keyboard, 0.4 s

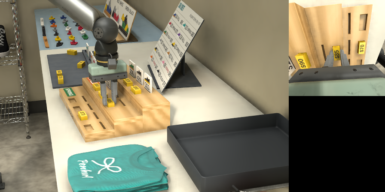R -121 542 1405, 1 100 0, -94 1 -33, 19. Base. Camera 612, -1 35 94, 100 2 0

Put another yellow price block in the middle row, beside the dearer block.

> z23
